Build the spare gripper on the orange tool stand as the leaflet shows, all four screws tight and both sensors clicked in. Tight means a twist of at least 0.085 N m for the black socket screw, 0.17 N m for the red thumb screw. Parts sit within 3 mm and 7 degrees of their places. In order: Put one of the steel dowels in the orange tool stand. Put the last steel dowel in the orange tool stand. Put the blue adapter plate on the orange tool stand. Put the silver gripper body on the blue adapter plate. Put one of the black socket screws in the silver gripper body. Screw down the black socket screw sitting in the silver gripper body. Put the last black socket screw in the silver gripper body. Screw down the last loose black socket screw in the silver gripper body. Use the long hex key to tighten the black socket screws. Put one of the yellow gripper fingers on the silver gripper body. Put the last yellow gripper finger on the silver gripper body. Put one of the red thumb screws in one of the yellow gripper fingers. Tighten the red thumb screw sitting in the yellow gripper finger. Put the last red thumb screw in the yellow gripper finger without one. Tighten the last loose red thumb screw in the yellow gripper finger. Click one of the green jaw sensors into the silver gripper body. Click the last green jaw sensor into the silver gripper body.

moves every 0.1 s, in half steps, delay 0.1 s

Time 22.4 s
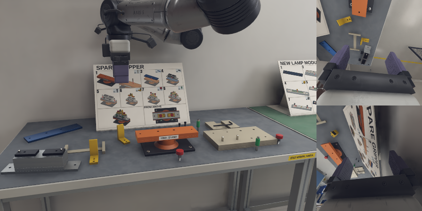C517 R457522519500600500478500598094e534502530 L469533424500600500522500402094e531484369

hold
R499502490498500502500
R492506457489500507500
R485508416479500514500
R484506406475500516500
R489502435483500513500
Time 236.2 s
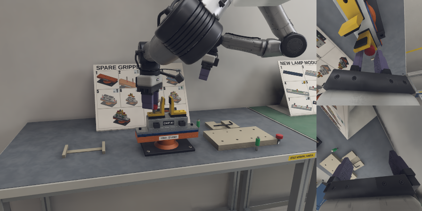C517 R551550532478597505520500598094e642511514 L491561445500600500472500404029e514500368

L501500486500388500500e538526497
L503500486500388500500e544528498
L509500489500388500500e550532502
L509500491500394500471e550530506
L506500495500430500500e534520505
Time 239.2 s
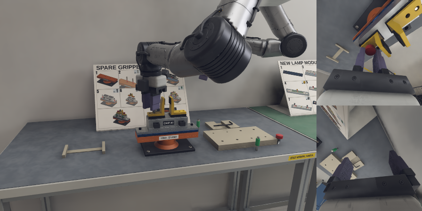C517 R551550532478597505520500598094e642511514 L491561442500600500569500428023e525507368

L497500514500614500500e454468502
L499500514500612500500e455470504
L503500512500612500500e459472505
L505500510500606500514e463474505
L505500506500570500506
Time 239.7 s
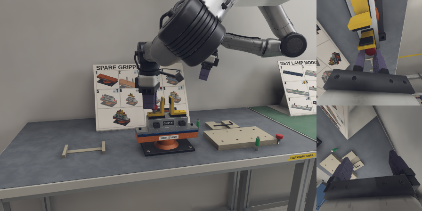C517 R551550533478597505520500598094e642511514 L491561445500600500472500404023e513499368

L502500500500524500500
L498500496500464500500
L495498492500414500500
L497500488500390500500
L501500486500386500500
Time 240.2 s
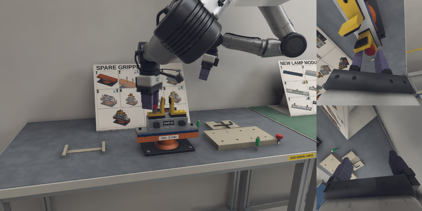C517 R551550533478597505520500598094e642511514 L491561445500600500471500404029e513499368

L503500488500388500500e541526495
L505500488500388502500e540526497
L507500489500388502500
L509502489500394500471
L506502495500430500500
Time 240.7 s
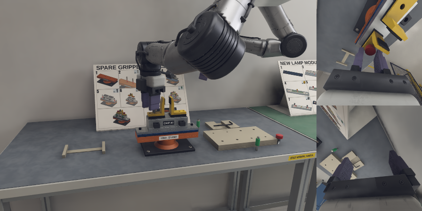C517 R551550532478597505520500598094e642511514 L492561442500600500569500428029e525507367

L502500498500478500500
L496498504500538500500
L492500505498586500500
L491500509500610500500e446464493
L493500511500614500500e446464495
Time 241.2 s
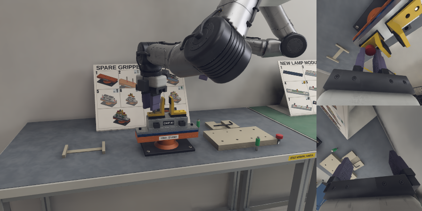C517 R551550532478597505520500598094e642511514 L492561442500600500569500428023e526508368

L497500512500614500500e452468502
L499500512500612500500e455470504
L503500512500612500500
L505500512500606500514
L503500506500570500506
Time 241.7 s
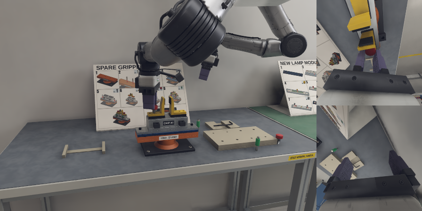C517 R551550533478597505520500598094e642511514 L491561445500600500471500404023e513499368

L502500502500524500500
L499500494500462500500
L497500490500412500500
L497500488500392500500e535524495
L499500488500388500500e537524495
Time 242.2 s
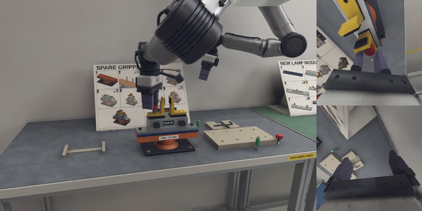C517 R551550532478597505520500598094e642511514 L491561445500600500472500404029e513500368

L501500486500386500500e543528496
L507500487500386500500e546530498
L509500489500388500500
L509500491500394500471
L506502495498432500500
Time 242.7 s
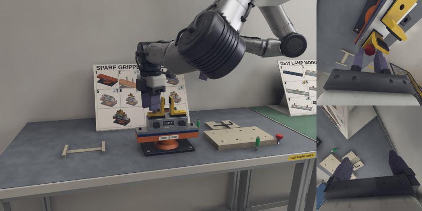C517 R552550533478597505520500598094e642511514 L492561442500600501569500428029e525507367

L502500498498478502500
L494500503500538502500
L491500507500586500500
L491500509500608500500e446466493
L493500511500614500500e446464495
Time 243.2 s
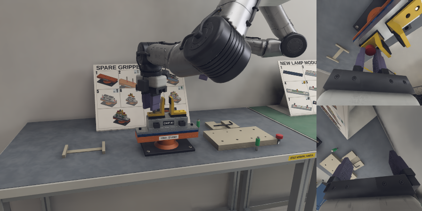C517 R551550532478597505520500598094e642511514 L491561442500600500569500428023e525507368

L497500512500614500500e452468500
L499500514500614500500e455470504
L503500512500612500500
L505500510500604500500
L503500506500566498500
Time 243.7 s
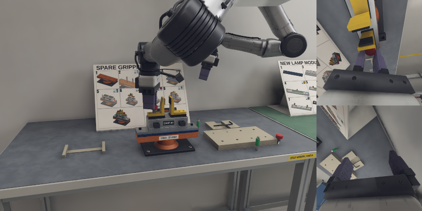C517 R551550533478597505520500598094e642511514 L491561445499600500471500404023e513499368

hold
L500500500500504500500
hold
hold
L500500498500504500514
L500500498500500500507
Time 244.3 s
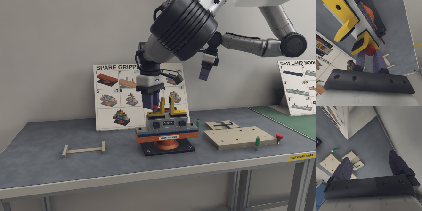C517 R552550533478597505520500598094e642511514 L491561446500600500445500417023e510497369

L499500494500458500500
L497500490500414500500
L497500486500392500500e535524493
L499500486500386500500e537524495
L501500486500386500500
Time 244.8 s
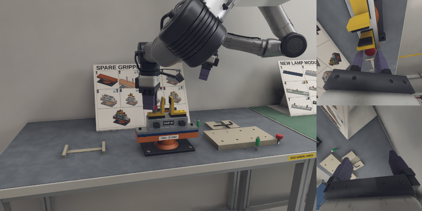C517 R552550532478597505520500598094e642511514 L491561445500600500492500400030e515501368

L507500489500388500500
L509500489500388500500
L509500491500394500470e546528504
L506500495500430500500
L502500498498478500500
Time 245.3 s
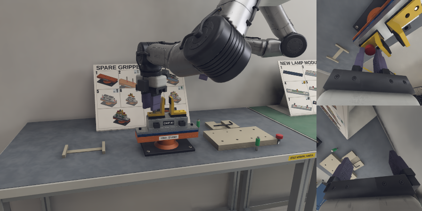C517 R552550533478597505520500598094e642511514 L492561441500600501582500442024e527509368

L496500502500538500500
L491500507500588500500
L491500509500610500500
L493500511500614500500e448466498
L497500512500612500500e450466500
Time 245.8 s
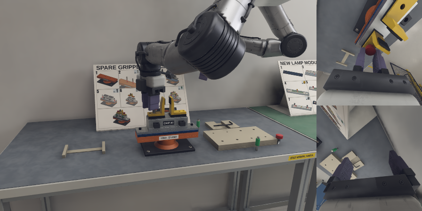C517 R551550532478597505520500598094e642511514 L491561442500600500552500415023e522505367

L499500512500612500500e455470504
L503500512500614500500e459472507
L505502512500606500514e463474507
L503502506500570500507
L502500502500524500500
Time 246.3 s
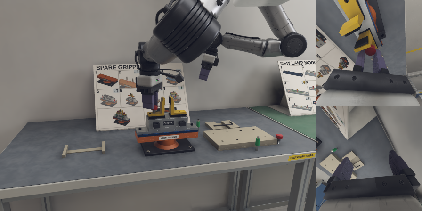C517 R551550533478597505520500598094e642511514 L491561446500600500454500411023e511497369

L498500496500462500500
L497500492500412500500
L499502486500390500500
L499500486500388500500
L501500486500388500500e541526495
